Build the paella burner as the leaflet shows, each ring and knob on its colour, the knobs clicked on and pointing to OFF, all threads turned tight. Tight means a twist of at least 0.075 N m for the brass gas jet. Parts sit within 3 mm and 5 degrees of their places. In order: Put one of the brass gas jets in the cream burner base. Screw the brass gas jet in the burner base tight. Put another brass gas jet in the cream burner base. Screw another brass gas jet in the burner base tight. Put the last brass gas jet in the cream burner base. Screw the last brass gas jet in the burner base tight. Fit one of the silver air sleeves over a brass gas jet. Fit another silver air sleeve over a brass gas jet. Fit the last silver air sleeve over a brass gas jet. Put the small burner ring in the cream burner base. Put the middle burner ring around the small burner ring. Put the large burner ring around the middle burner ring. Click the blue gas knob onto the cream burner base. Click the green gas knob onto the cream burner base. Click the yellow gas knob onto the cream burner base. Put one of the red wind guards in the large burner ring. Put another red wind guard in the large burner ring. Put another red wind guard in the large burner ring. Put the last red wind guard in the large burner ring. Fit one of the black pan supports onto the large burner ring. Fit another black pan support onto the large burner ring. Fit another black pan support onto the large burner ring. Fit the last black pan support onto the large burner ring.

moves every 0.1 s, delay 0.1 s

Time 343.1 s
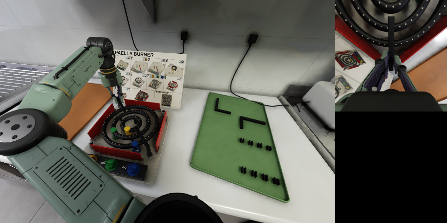C544 R438598377500600500416500445012e429556289 E511543

hold
hold
hold
hold
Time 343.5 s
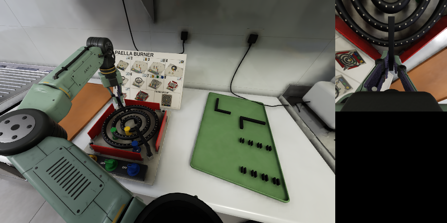C544 R438598377500600500416500445011e429557289 E511543

R500497500
R500494500
R501487499
R501480499500499500500e505487501
R502473499500495500500e507483501
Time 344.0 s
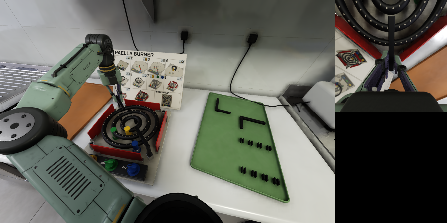C544 R439595377500600500416500445011e429556289 E511543

R504470499500490500500e508483502
R508473498500481500500e507485501
R511481497500474501500e506487500
R512490497499469501500e505489500
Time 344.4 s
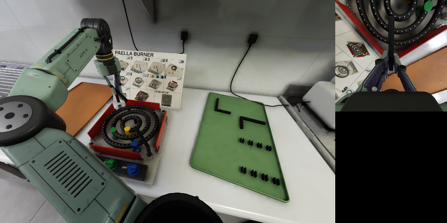C544 R441583376500600500430500429011e432549290 E511543

R513496497499465501500e504491500
R514499497499463501500e503492498
R515500496499463501500e503492498
R514499496499464500500e504491499
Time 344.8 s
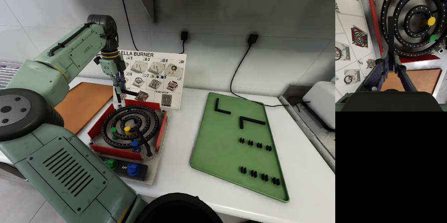C544 R447582375498600498474498403011e434544289 E511543

R514499496499463500500e504491498
R514499496499463500500e504491498
R515499496499463500500e504491498
R514499496499463500500e501498500
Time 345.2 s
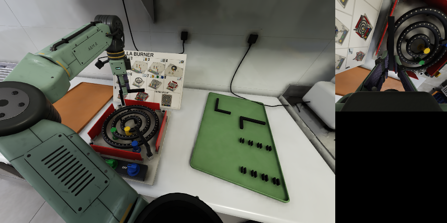C544 R453582373499600496529497404011e435541289 E511543

R514499496499464500500e499504502
R514500496499463500500e501499500
R515499497499463500500e502496499
R514499496499463499500e499502501
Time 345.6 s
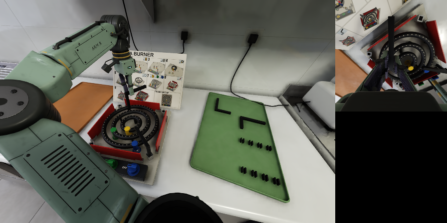C544 R459582371501600495575496434011e436540288 E511543

R514499496499463499500
R514500496499463499500e498503499
R515499497499463499500e497504499
R514499497499463498500e497502498
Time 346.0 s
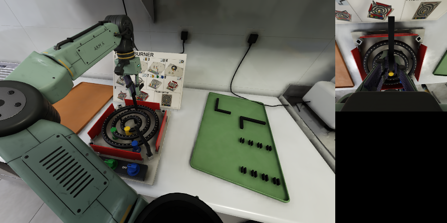C544 R465582369505600495598494483011e435540288 E511543

R514500497499463498500e496505498
R514500496500464499500e497502497
R515500496500463499500e496503496
R514498496500463499500e496502496
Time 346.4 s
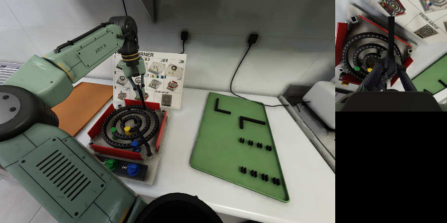C544 R471582368508600499593493537011e434541287 E511543

R514499497500463498500e496505498
R514499497500463498500e497504498
R514500497500463498500e497505498
R514499497500463499500e498503499
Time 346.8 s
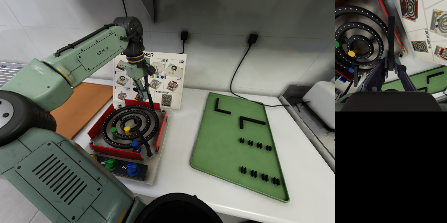C544 R478582366510599504559491580011e432543286 E511543

R514500497500463499500e498504500
R514503496501463499500e498503500
R514506496501464499500e498505501
R514509497501464499500e499505502
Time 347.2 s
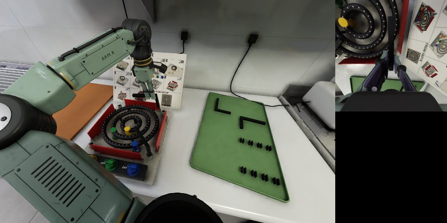C544 R484583365507599510508490599011e432545286 E511543

R513512497501464499500e501499501
R512510497501467500500e504491499
R510506497501472500500
R507502498501480500500
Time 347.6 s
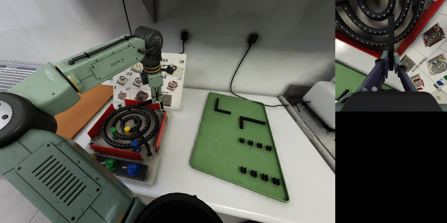C544 R489587364502599514459488591011e432544286 E511543

R504501499500487500500e501500503
R502500499
R501499499500499500500
hold
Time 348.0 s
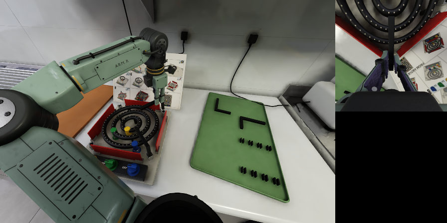C544 R491588363500599514445488583011e433543287 E511543

R500499500
hold
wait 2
R501507500500499499500
R501514500501499499500
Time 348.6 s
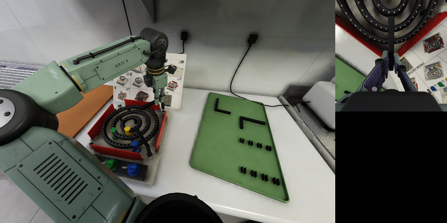C544 R491588363500599515445488583011e433543287 E511543

R501513500
R500505500
R500501499
R500500498
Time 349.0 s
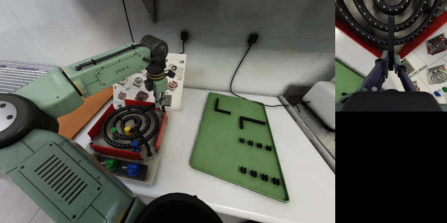C544 R491593363500599515444487582011e432545287 E511543

R500500497
hold
R500500499498500500500
R500501502495500501500
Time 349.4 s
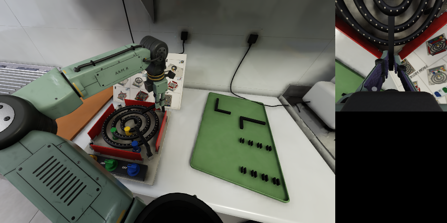C544 R491593363500599516444487582011e431545286 E511543

R501501505492500502500
R501502507491500502500
R501503506492500502500
R501504505494500502500
